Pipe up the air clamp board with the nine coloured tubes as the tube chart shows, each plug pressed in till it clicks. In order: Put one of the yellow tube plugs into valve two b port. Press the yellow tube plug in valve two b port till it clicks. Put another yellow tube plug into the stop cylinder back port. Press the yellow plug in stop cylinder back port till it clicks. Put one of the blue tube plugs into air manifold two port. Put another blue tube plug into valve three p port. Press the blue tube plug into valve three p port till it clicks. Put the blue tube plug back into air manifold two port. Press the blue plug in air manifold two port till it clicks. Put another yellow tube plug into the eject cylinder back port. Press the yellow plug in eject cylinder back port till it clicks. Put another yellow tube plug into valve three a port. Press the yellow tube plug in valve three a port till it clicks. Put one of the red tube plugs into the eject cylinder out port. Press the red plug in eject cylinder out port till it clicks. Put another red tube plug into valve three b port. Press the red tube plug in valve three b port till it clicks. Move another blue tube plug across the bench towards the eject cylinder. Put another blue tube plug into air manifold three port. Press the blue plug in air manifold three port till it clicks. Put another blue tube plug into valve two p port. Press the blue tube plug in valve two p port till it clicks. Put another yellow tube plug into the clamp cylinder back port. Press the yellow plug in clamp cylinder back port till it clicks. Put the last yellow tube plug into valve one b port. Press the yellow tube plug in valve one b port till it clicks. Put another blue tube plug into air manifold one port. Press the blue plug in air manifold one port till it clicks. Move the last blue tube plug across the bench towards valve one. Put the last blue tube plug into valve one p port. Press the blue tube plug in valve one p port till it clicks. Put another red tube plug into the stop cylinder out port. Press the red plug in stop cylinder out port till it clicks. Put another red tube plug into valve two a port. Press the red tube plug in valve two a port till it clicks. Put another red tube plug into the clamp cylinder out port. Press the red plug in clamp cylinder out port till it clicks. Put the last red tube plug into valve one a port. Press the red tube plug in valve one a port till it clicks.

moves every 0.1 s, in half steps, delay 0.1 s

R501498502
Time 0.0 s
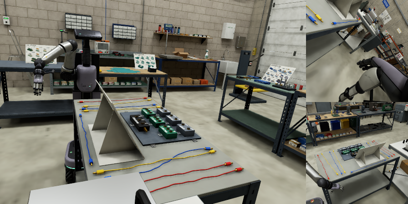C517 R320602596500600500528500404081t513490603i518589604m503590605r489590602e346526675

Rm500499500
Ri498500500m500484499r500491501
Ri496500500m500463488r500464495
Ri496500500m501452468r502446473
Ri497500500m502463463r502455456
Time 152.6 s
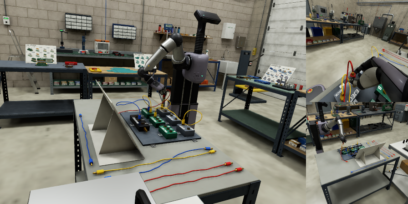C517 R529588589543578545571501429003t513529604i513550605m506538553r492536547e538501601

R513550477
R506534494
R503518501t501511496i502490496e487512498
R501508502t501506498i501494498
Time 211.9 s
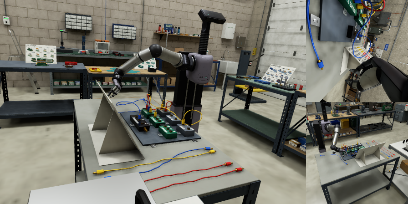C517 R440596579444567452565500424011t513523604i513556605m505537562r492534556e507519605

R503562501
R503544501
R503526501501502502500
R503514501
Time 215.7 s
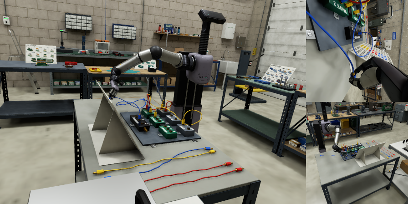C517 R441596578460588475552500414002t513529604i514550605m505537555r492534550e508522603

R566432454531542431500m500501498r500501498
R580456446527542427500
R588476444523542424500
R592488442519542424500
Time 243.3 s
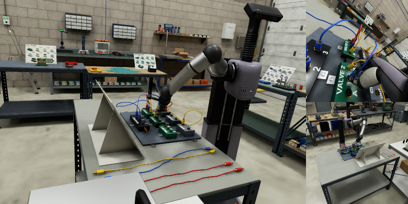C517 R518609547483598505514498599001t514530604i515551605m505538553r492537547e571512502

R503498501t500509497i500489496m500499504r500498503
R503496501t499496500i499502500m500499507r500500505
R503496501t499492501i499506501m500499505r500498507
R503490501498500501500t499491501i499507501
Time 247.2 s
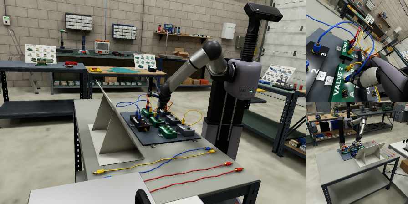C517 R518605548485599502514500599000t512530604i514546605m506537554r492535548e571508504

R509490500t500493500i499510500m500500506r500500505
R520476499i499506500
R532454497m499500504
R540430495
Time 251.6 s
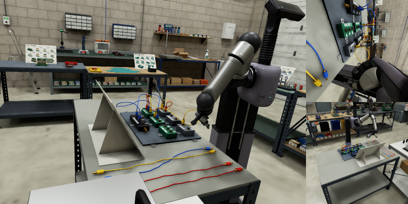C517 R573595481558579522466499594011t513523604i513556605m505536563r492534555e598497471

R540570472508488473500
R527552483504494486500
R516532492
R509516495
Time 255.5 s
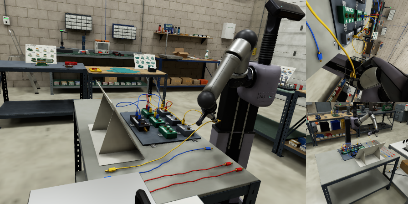C517 R580582481571568518475501597003t513528604i513549605m506537556r492534550e596493476

R503364603500534521500e587422583
R501370608499536528500t502513496m500501498r500501499e617450558
R500374611500536534500e631476533
R489392617502536542500e607488527
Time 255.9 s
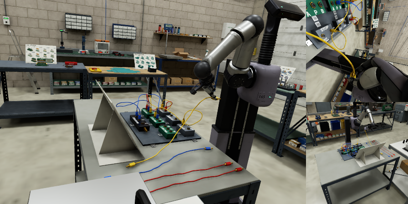C517 R580559497566575503495500600003t513528604i513549605m506537554r492535548e609478491

R470422627506536549500e567496514
R446466628509536554500e519506492
R423512620513534559500e475510475
R411548606519532562500e443516465
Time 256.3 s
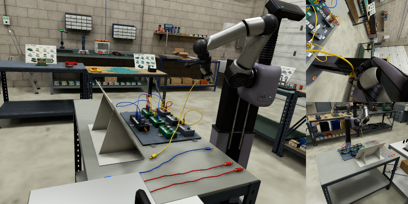C517 R575546517543590492517501599003t513528604i513549605m506538553r492536547e622476494

R406572595523532565500e422522460
R406584591527532567500e409532453
R411590593530530570500e399546447
R415592595535528570500e392562442
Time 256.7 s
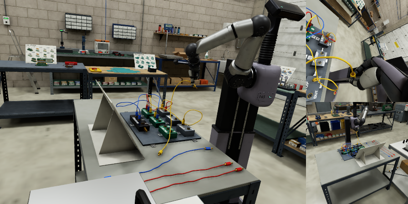C517 R558556534508600497536500593003t513528604i513549605m506538553r492536547e611479489

R419596595538528571500e379584439
R434604594539526570500e374610438
R456614591543524568500e377640439
R480616581538522559500e394656445
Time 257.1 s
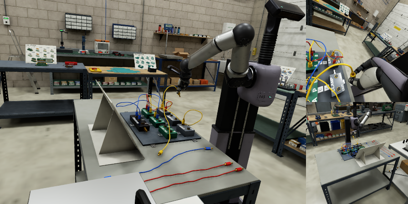C517 R543573551470594518551500586003t513528604i513549605m506538553r492536547e591491479

R501608561531516545500e419650459
R510590540520510530500
R512568523511506517500
R507546512
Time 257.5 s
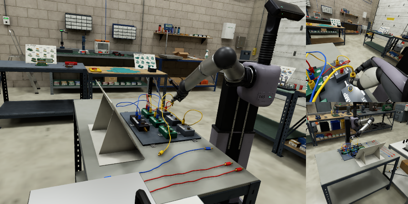C517 R540591562449577539560499580003t513528604i513549605m506538553r492536547e576516471

R503528505
R501514502
R502506499
hold
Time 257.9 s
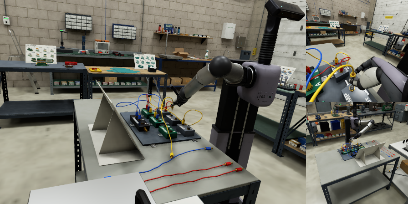C517 R541597564447574541561500579003t513528604i513549605m506538553r492536547e573523471

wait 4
R502498499
hold
hold
R503508501499500503500
R503516501498500505500
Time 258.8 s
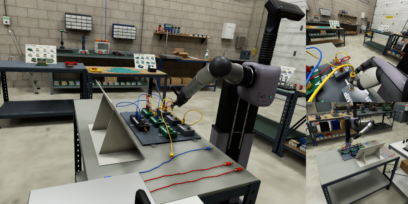C517 R541598564447574541561500579003t513528604i513549605m506538553r492536547e573523471

R504526503
R503530501
R503528501
R504524500
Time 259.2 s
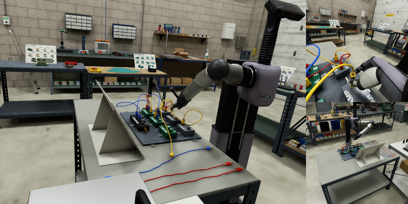C517 R541602564446573541561502579003t513528604i513549605m506538553r492536547e572526471

R504518500
R503514501
R502510499496500497500
R500504500494498492500
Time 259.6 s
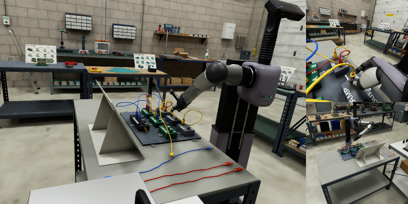C517 R541605564446573541561502579003t513528604i513549605m506538553r492536547e571529471

R498500501482498480500
R495500503473498467500
R494498506466500457500
R495498507463498452500
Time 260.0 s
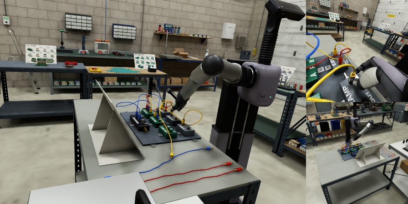C517 R541606564455583532561502579003t514528604i513549605m506538553r492536547e567522477

R497500506462498450500
R498500505463498452500
R502502504473498467500
hold
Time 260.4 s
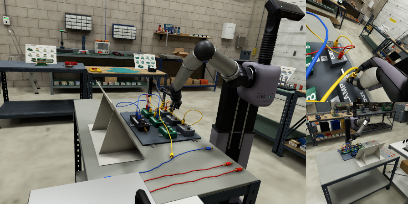C517 R540606564480597513561502579003t514528604i513549605m506538553r492536547e560509492

R504502498494500492500
hold
R504500498499500498500
hold
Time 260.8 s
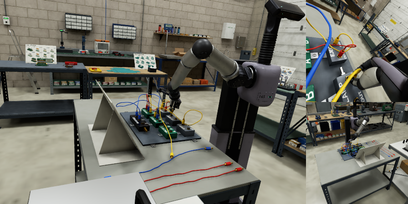C517 R540606564485598509561502579003t514528604i513549605m506538553r492536547e558507497

hold
hold
Rt500514495i502489496
R504502498t500518493i503484494
Rt501523490i504480491
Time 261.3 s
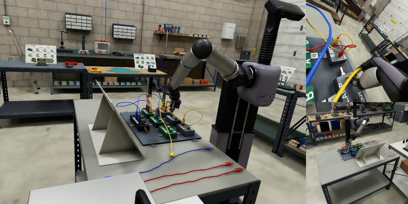C517 R541606565485598509561502579003t514528604i513549605m506538553r492536547e558507497

R504506498t502523489i504479490
R504510498t502523490i503478490
R504514498i504478490
R504518498
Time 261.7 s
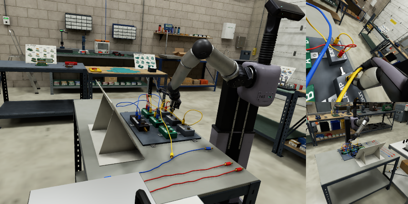C517 R541606565485598509561502579002t513529603i513550605m506538553r492536547e558507497

R504518498
hold
hold
hold
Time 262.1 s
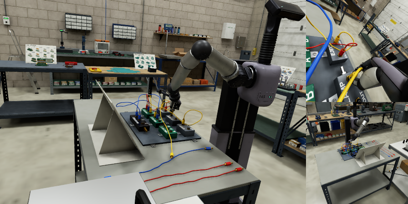C517 R541608565484598509561502579002t512529603i515549605m506538553r492536547e557509497

R502504499t502514495i501486495
R502498499t500502499i500497499
R502498499t500499500i500501500
R504496498t500498500i501502500
R504490498502500499500t500497500i500503500
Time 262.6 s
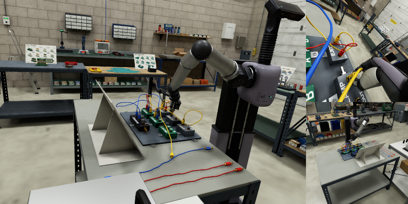C517 R540607565485598509561502579004t512528603i514551605m506538553r492536547e557508497

R504482498t500496500i500504500
R504476498e510486497
R502476499502500499500m500499504r500499503e510486497
R501480497502500499500t500498501i499502500m500500505r500499504e508490498
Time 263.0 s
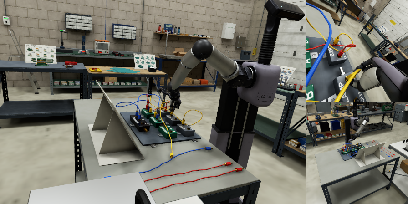C517 R541605564485598510561501579010t512524604i514555605m506538553r492536547e558507496

R501486497m500500505r500499504
R502492499502500499500t501498501m500500505r500499505
R502496499m499500504r500499504
Rm500499503
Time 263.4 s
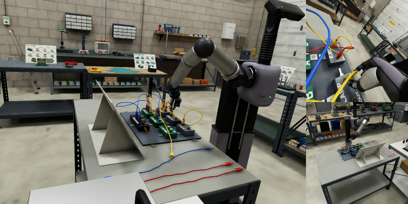C517 R541603564486598510561500579012t512522604i513557605m506537558r492535552e560505495

Rm500500503r500500502
Rm500500501
Rm500500501
Rt500506500i500496500
R501498502
R501498502499500498500i500496500
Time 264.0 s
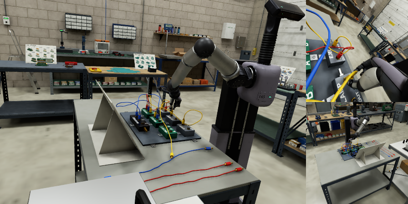C517 R541603564486598511561500579012t513522605i513556605m505537562r492534555e560506495

Rt500505500i500495500
Rt500504500i500495500
R502498499499500498500t500502500i500497500
R502502499t500507498i501494498r500500499
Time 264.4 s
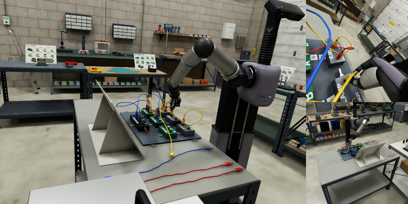C517 R540603564487599510561500579002t513529605i513551605m506537562r492534555e560506496

R502508499t500501500i500499500r500499500
R504518500t500508498i501492498m500500499r500500499
R504530498t501514495i502486495m500500497r500500498
R504536498t502520491i503481491
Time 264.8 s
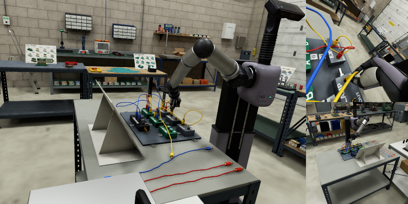C517 R540603564487599510561500579000t513531604i514548605m506537562r492534555e559506496

R501540497t501516493i503485493m500500497r500500498
R499534498t500513495i502489495m500500497r500500498
R497532499497500499500t499512496i500490496r500500498
R496524500t499516494i500486494m500500497r500500498
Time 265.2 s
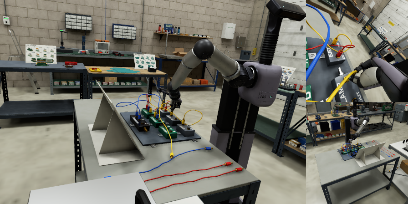C517 R541605564487598511561499579000t516532604i517545604m506537558r492534553e558508496

R497508499t500517493i501485493r500500498
R497500499m500500497r500500498
R497500499i501486494r500500498
Rt500516494m500500498r500501498
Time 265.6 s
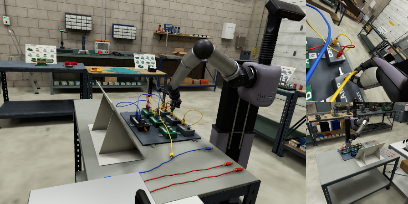C517 R541605564487599510561500579000t515532604i516545604m506537555r492534550e558507496

R498500501t500515494i499487494m500501498
Rt500513495i497489495r500501498
Rt501511496i497491496
Rt503509497i501492497r500501499
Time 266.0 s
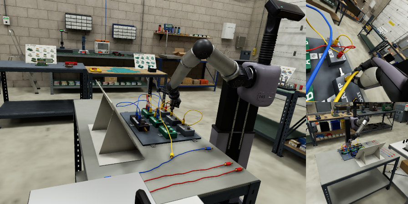C517 R540604565487599510561500579000t511532604i514546605m506538553r492535548e558507496

Rt503508498i501493498
R504500498t503506498i501496498m500500501r500501501
R501500502t502499500i499502500m500500503r500499504
R501498502499500498500t502493500i499508500m500500506r500498507
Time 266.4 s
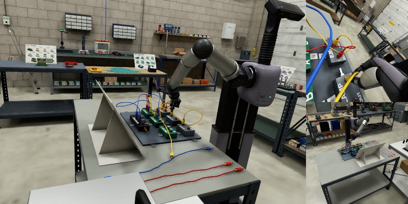C517 R540604565487599510561500579000t511531604i514546605m506538553r492536548e558507496

Rt501491501i498509501m500499506r500499506
R510484493t501491500i499509500r500499505
R523466483t500495500i499504500m500500502
R532434471502504504500t500499500m500500502e552448470
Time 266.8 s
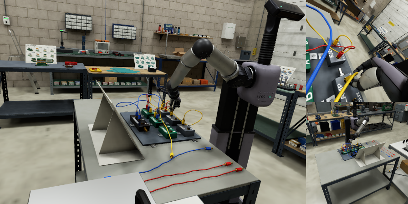C517 R541603564488599509561500579011t512523605i513556605m506537559r492534555e559507496

R537406462506510506500e579436456
R524402431508520511500e595448436
R506420392512530514500m499500502e598474421
R490452358513538511500e585502421
